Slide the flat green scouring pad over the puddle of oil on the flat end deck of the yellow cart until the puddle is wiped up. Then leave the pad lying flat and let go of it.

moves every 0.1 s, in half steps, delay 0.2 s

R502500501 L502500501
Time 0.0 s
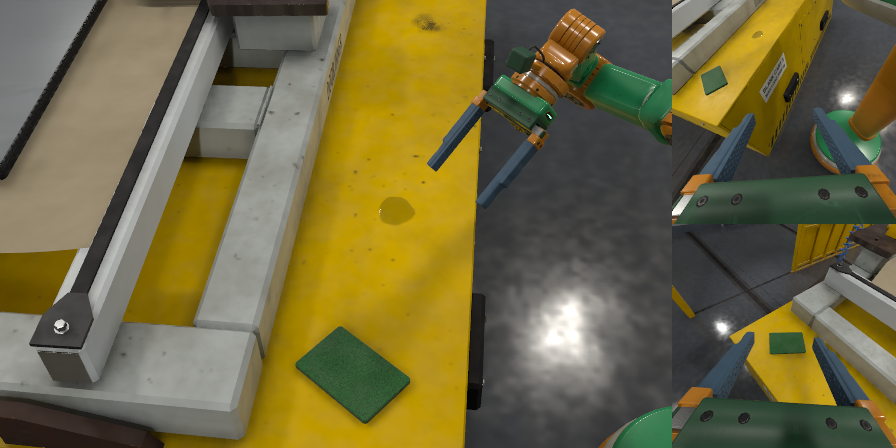C545 R525684447433557452440497580080e579688505 L592718376468558575594512530080e658700337

hold
R502498501e487510489
Re479518483
R502498501e478518480
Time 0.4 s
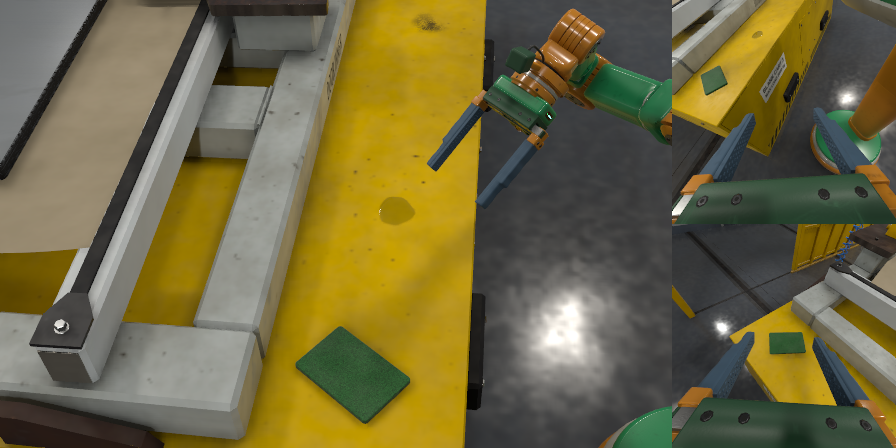C545 R524684447434558452440497580080e578689504 L592718376468558575594512530080e658700337

Re482516482
R501498503502502501462e483514485
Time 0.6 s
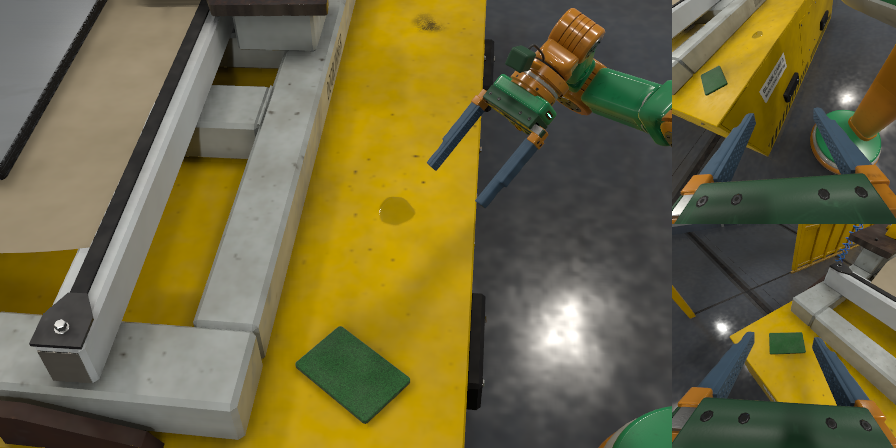C545 R524684447434557452440497580080e576691502 L592718376468558575594512530080e658700337

R495506502e487514485
R486516497501502498500
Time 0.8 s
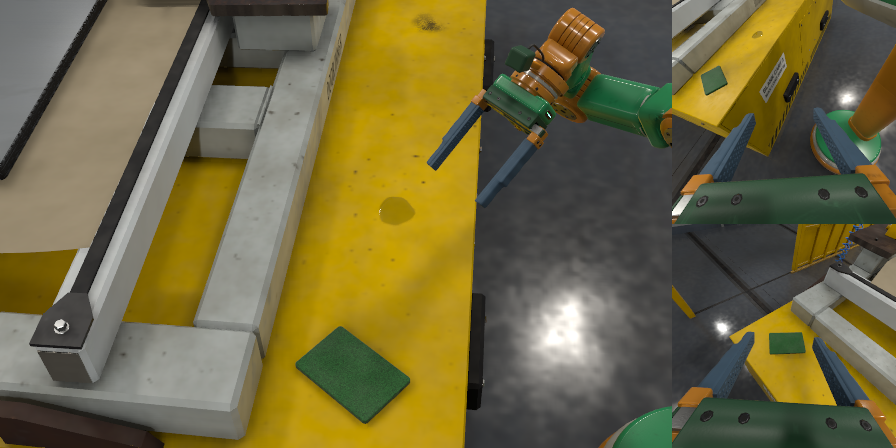C545 R524684447434557452440498580078e574692500 L592718376468558575594512530080e658700337

R471532495
R457548492502504496500
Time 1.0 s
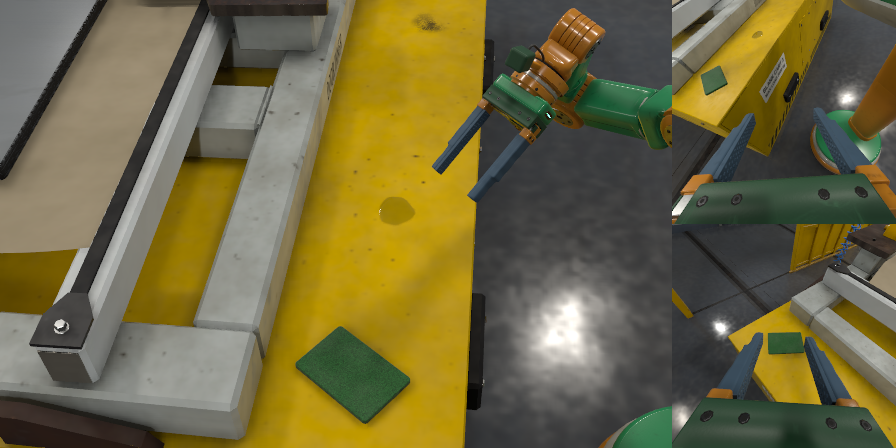C545 R523685447433558453440497580042e573694499 L592718376468558575594512530080e658700337

R444564488503506495500
R436574484503508495500
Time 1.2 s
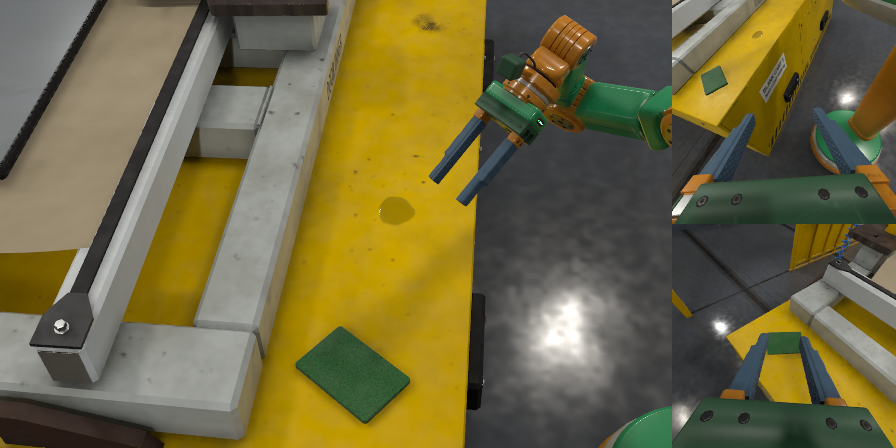C545 R520689446434558453441498581042e574695499 L592718376468558575594512530080e658700337

R436580484504508496500
R439582483504508496500
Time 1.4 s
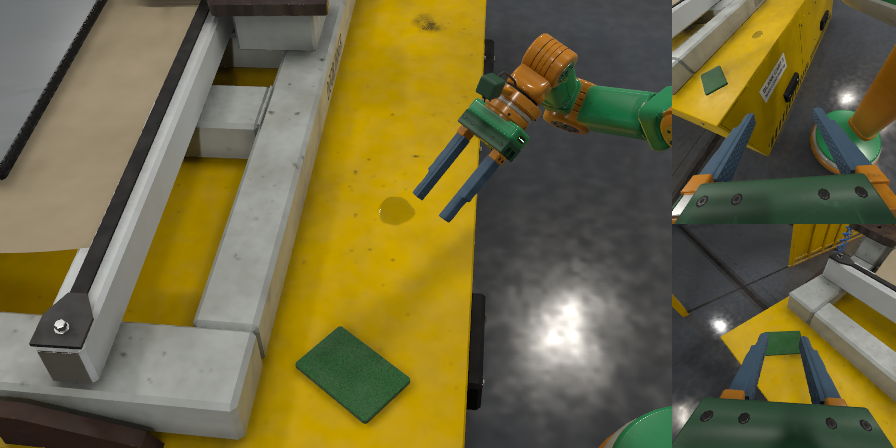C545 R513696445435561455443499582042e574696499 L592718376468558575594512530080e658700337

R442582482503508495500
R443584481503508495500
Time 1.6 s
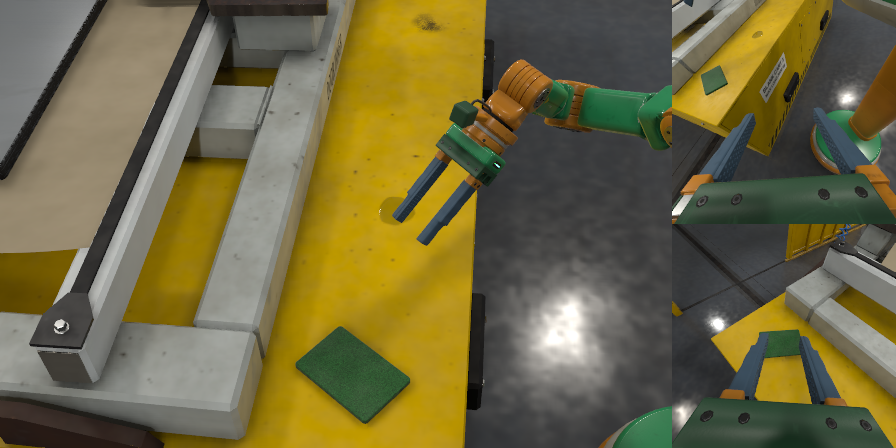C545 R506705443435563458445498583042e573695498 L592718376468558575594512531080e658700337

R446586482504510493500
R449588481504510493500
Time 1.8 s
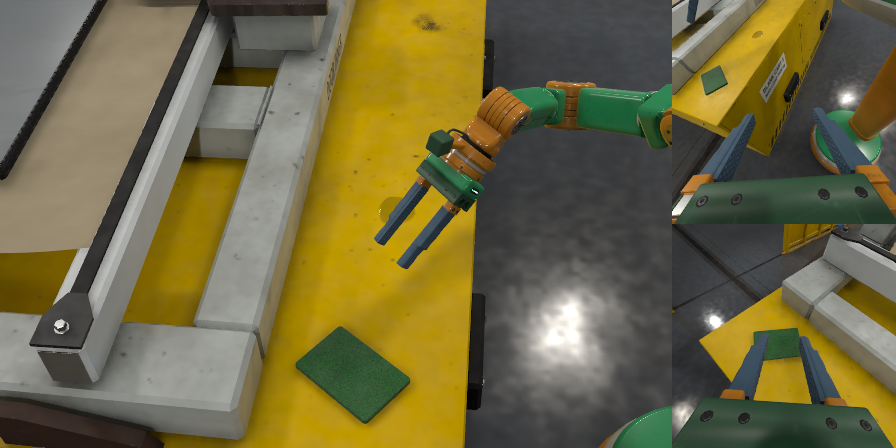C545 R500714440436565460447499585042e570693497 L592718376468558575594512531080e658700337

R454586480503510495500
R460586473503508495500
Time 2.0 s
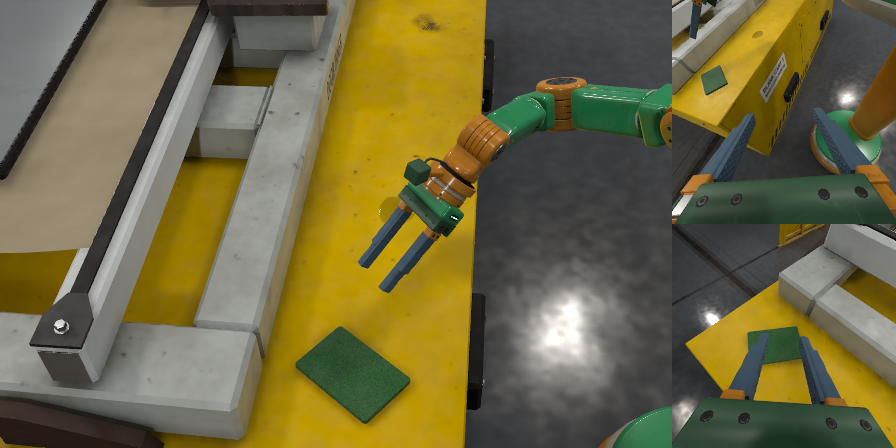C545 R494723438437568463450500586042e567693494 L592718376468558575594512531080e658700337

R469578471504508496500
R478566473504506497500
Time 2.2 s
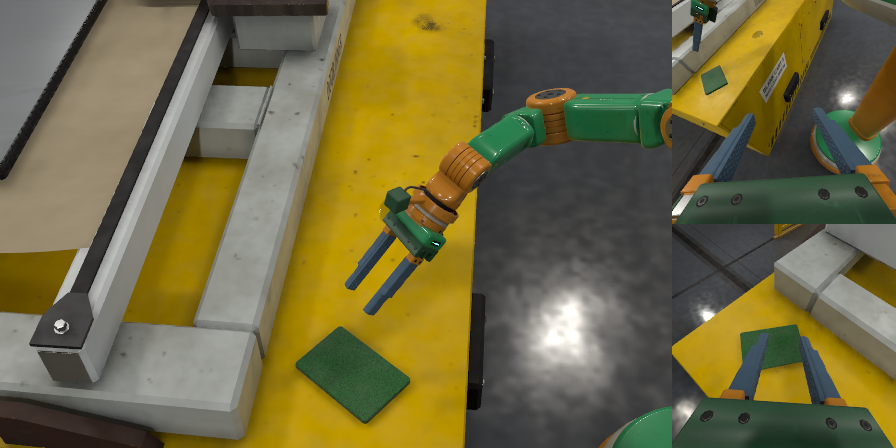C545 R489733435438570466452500588042e564698487 L592718376468558575594512531080e658700337

R487548482501504498500
R492532489501504498500
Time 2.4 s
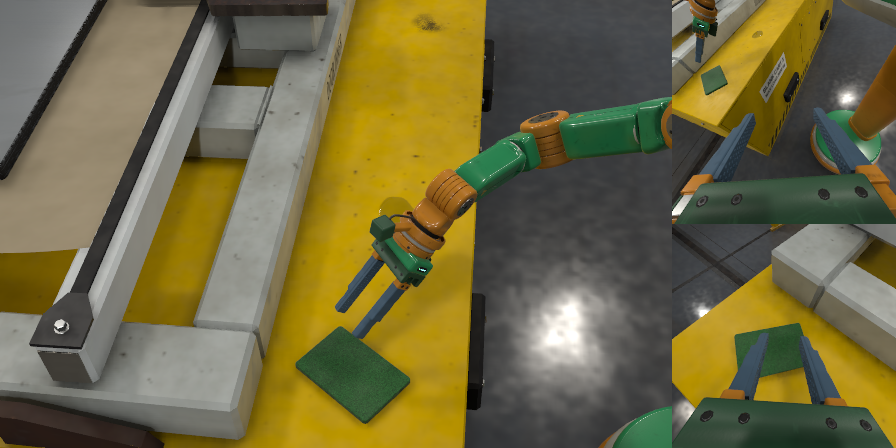C545 R486741431438572468454500589042e563702481 L592718376468558575594512531080e658700337

R496518494
hold
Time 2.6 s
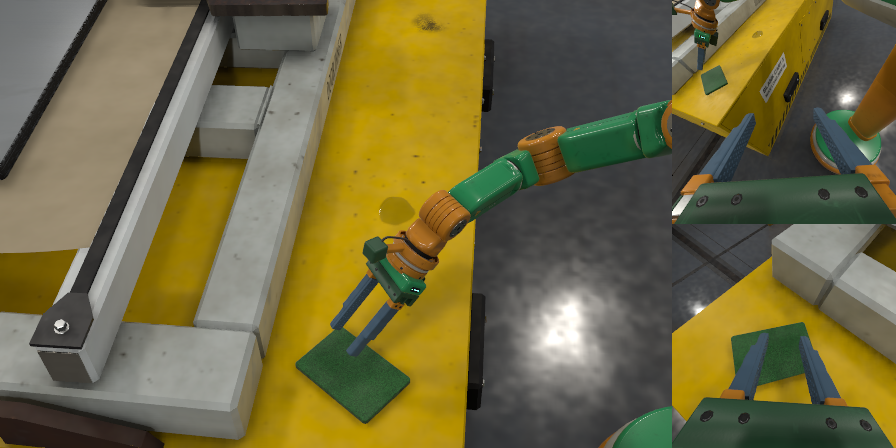C545 R485746430439573469455500589042e562704478 L592718376468558575594512530080e658700337

hold
hold
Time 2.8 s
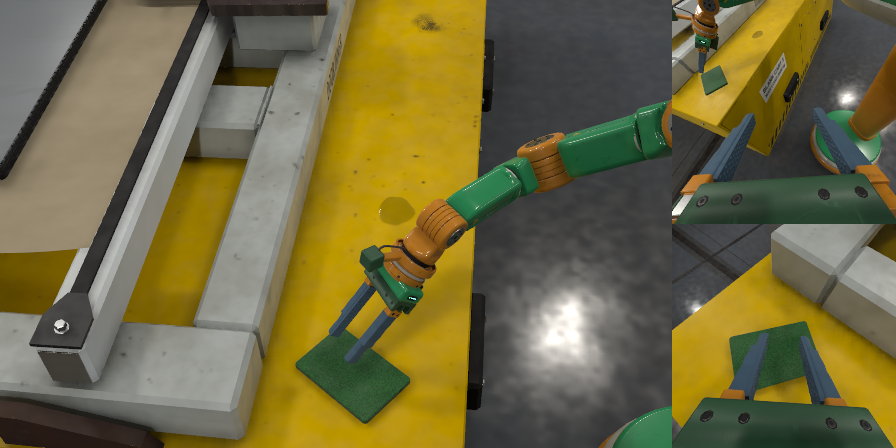C545 R484747429439573470456500590042e562704477 L592718376468558575594512530080e658700337

hold
hold
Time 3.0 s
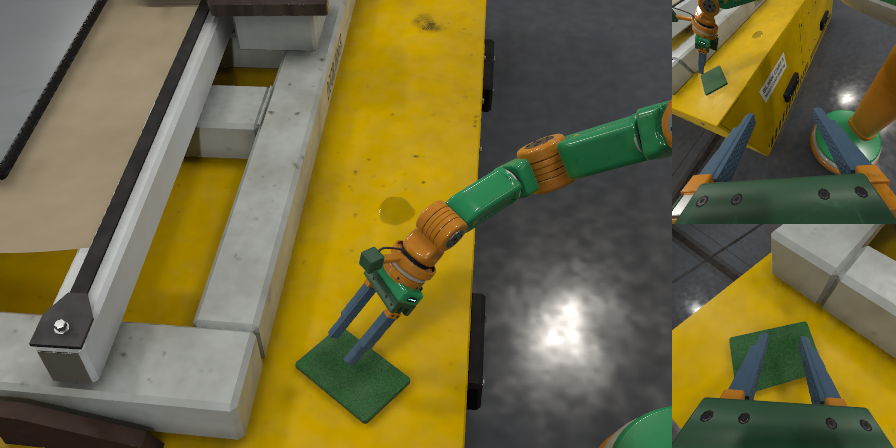C545 R484747429439573470456500590042e562704477 L592718376468558575594512530080e658700337

R504500502
hold
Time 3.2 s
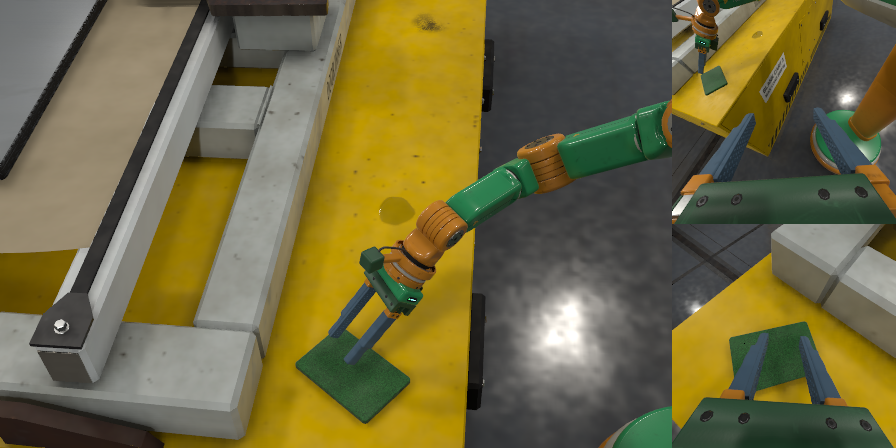C545 R484747429439573470456500590042e562704477 L592718376468558575594512530080e658700337

R504498502
hold
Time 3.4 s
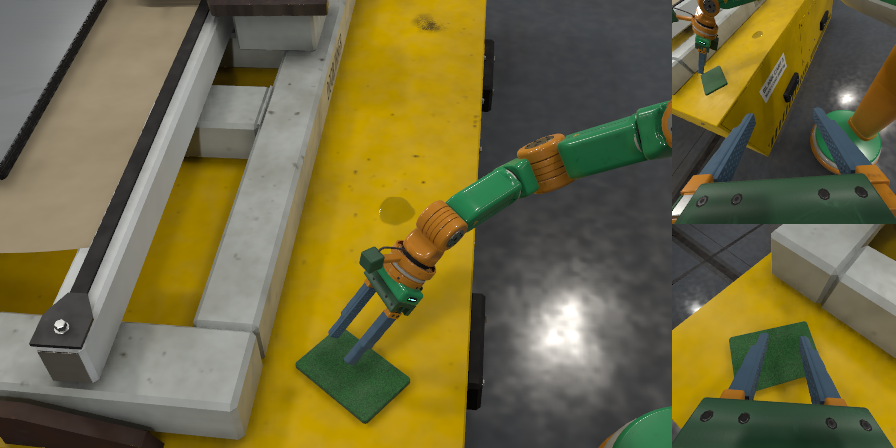C545 R484747429439573470456500590042e562704478 L592718376468558575594512530080e658700337

hold
R508514493
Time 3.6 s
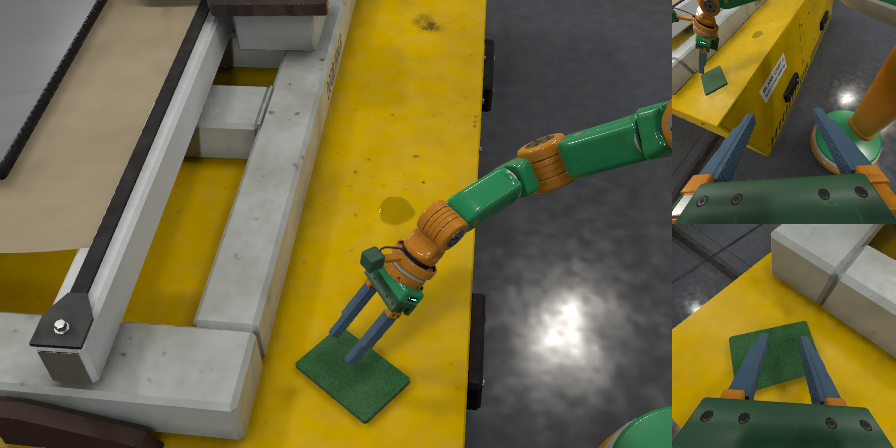C545 R484747429439573470456500590042e562704478 L592718376468558575594512530080e658700337

R512532486
R511550487
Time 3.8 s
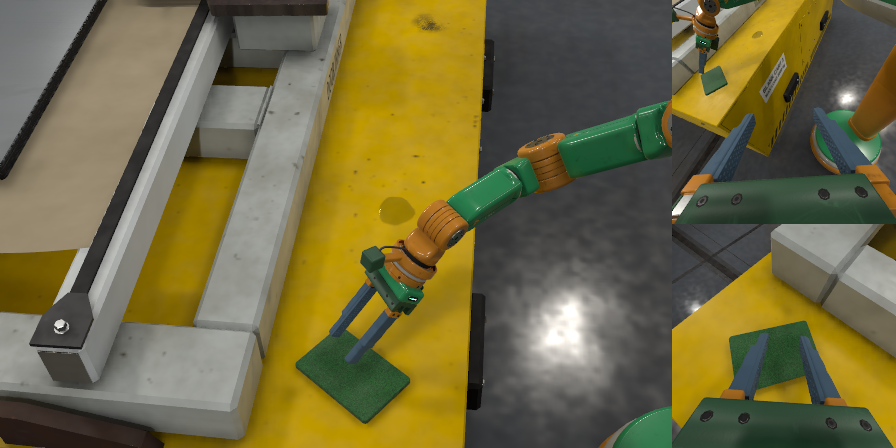C545 R485747429439573470456500590042e563704477 L592718376468558575594512530080e658700337

R508556493
R506544496
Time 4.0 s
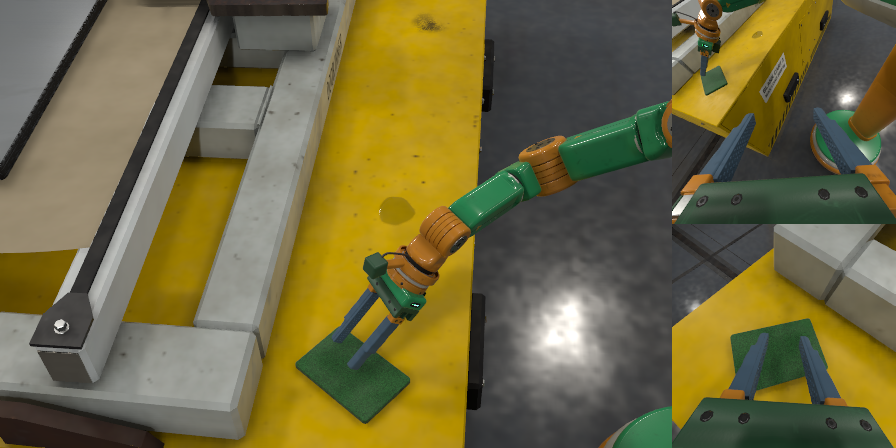C545 R486752427439573470456500590042e563707476 L592718376468558575594512530080e658700337

R504526500
hold
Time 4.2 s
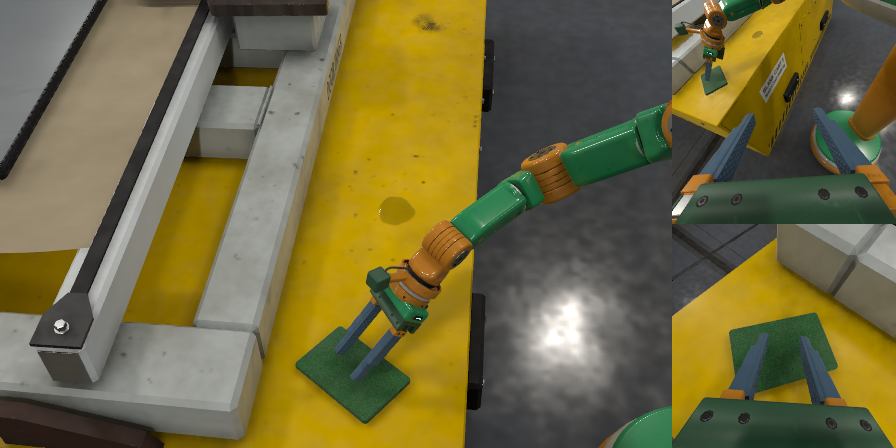C545 R486758427439573470456500590042e564708474 L592718376468558575594512530080e658700337

R502504501
hold
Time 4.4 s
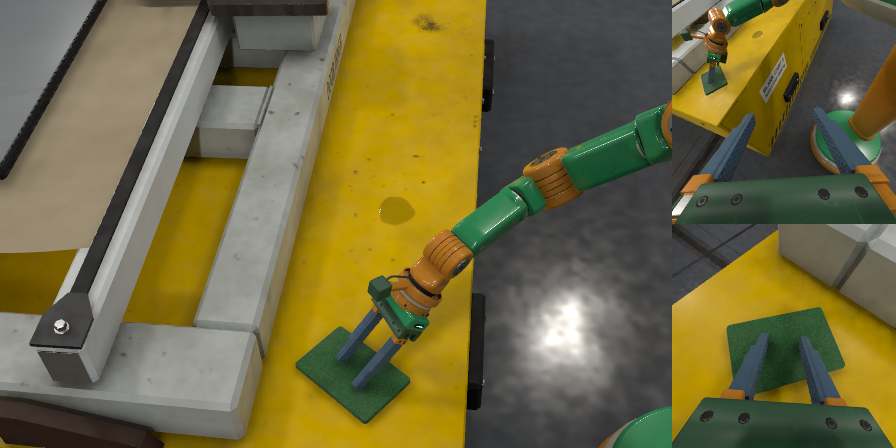C545 R487760427439573470456500590042e565709474 L592718376468558575594512530080e658700337

hold
R506502514
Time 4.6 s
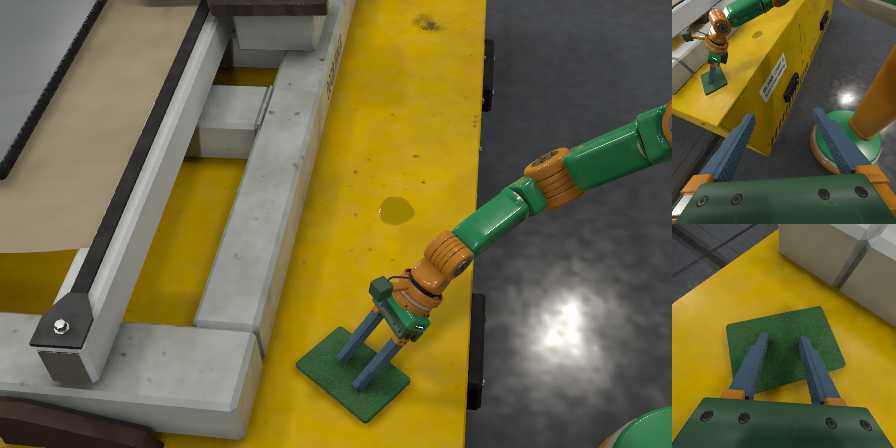C545 R487760427439573470456500590042e565709474 L592718376468558575594512530080e658700337

R509504531
R516504553501502498500
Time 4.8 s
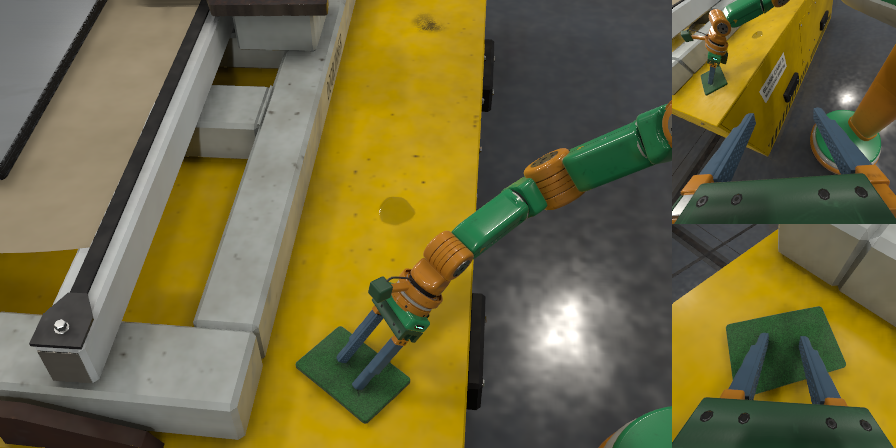C545 R487760427439573470456500590042e565709475 L592718376468558575594512530080e658700337

R521504571502504496500
R523504580502508496500
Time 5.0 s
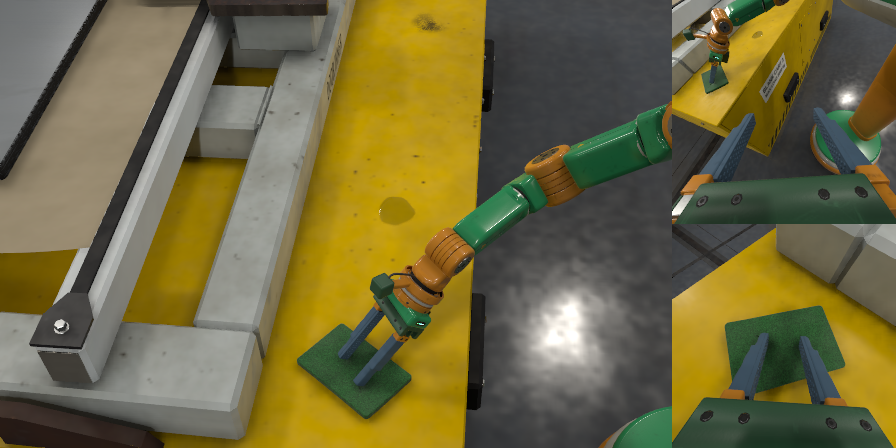C545 R487760430438573470456500590042e566708479 L592718376468558575594512530080e658700337

R524504583502510496500
R525504584502512496500
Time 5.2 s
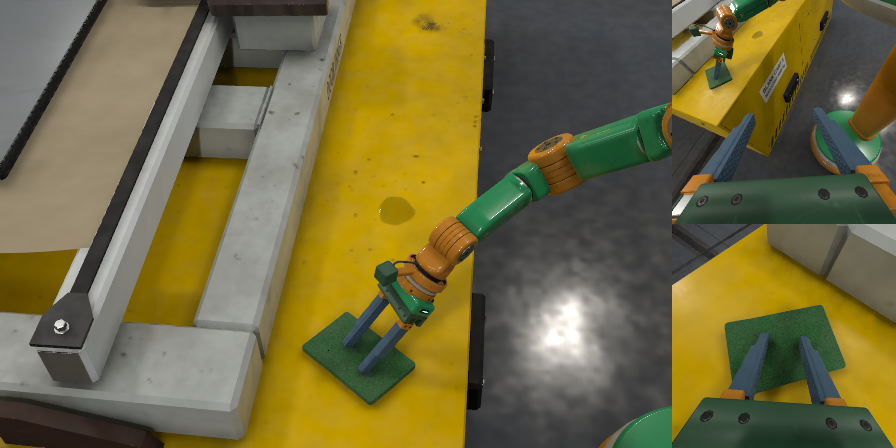C545 R490760438438573471458500591042e569706485 L592718376468558575594512530080e658700337

R525504584502516496500
R525504584502518496500
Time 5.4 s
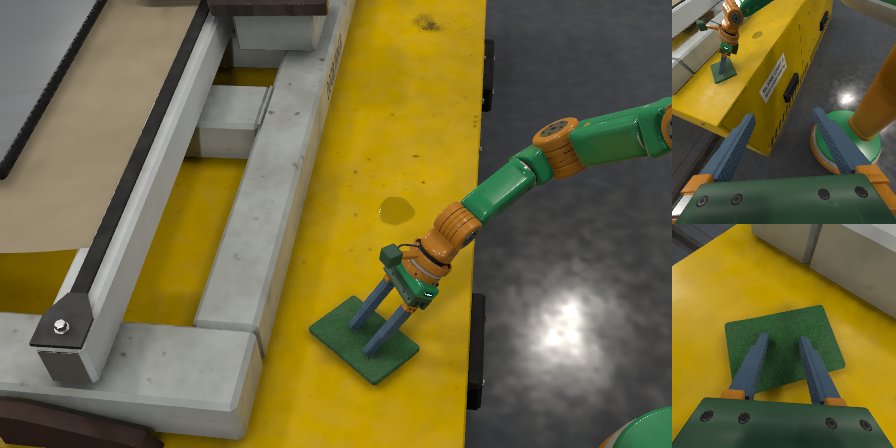C545 R492760447438574474461500592042e572703491 L592718376468558575595512530080e658700337

R525504584501518498500
R524504583501518498500
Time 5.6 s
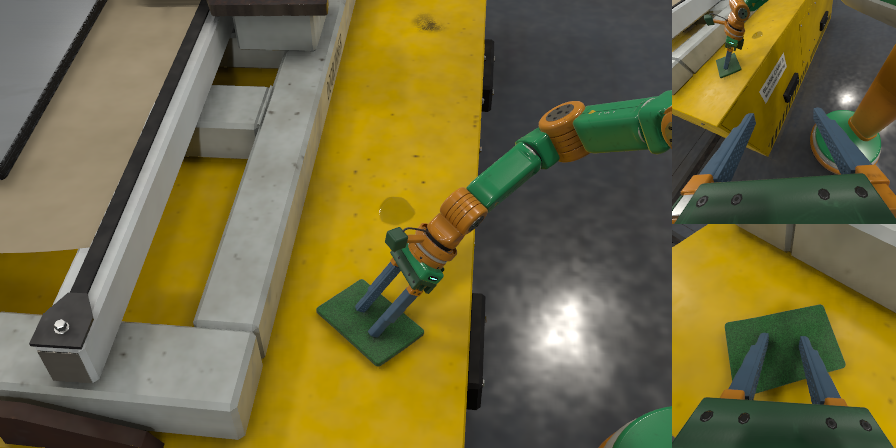C545 R494760455437574477467501594042e575700496 L592718376468558575595512530080e658700337

R524504583502518496500
R525504584502520496500
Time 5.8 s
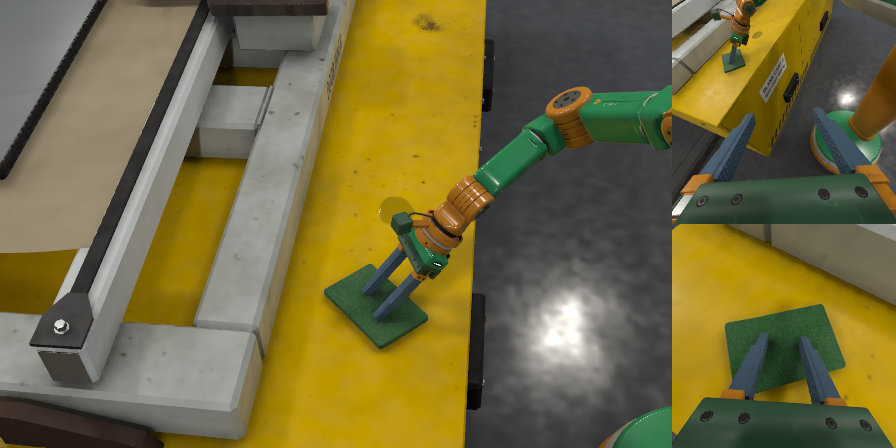C545 R497760464435574481473501596042e578698500 L592718376468558575595512530080e658700337

R525506584503520499500
R523506585503518499500
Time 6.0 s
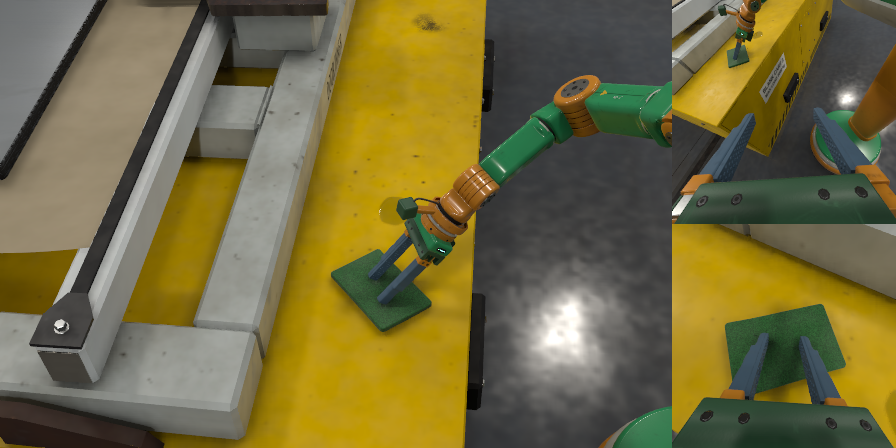C545 R499760473435574485479501598042e581696503 L592718376468558575594512530080e658700337

R521506584501518498500
R519506579501516498500
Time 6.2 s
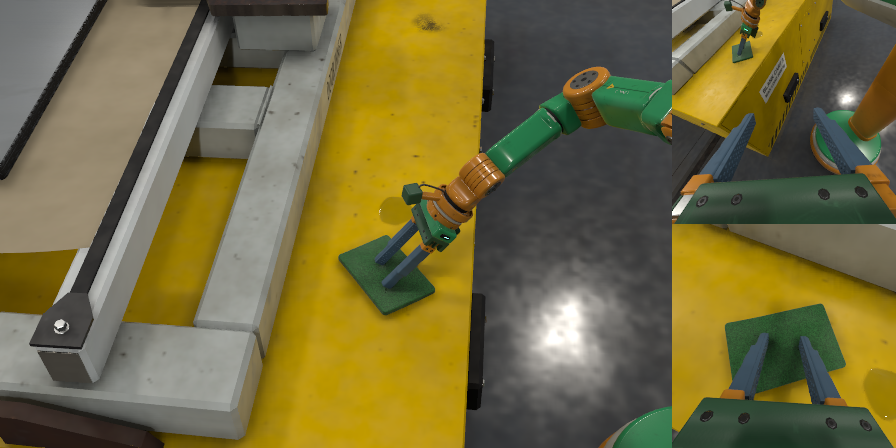C545 R502760481434574490485501599042e585695505 L592718376468558575594512530080e658700337

R517506573503514499500e527500509
R516506571503510499500e527506504
